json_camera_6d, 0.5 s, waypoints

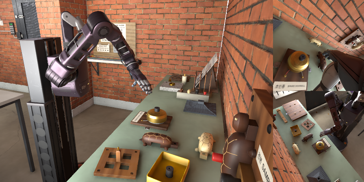R 25 -3 996, -1 94 33, 64 26 -72, 81, tips 13 -30 91, 18 108 91, 3 109 93, -10 109 89, -25 103 73. Base. Camera 506, 1 -94 -33
{"arm": {"position": [0.025, -0.003, 0.996], "rotation": [0.766, -0.208, 0.608, 0.643, 0.258, -0.722], "gripper": 0.081, "thumb": [0.013, -0.030, 0.091], "index": [0.018, 0.108, 0.091], "middle": [0.003, 0.109, 0.093], "ring": [-0.010, 0.109, 0.089], "little": [-0.025, 0.103, 0.073]}, "base": [0.000, 0.000, 0.000]}

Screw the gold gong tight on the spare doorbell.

{"done": true}
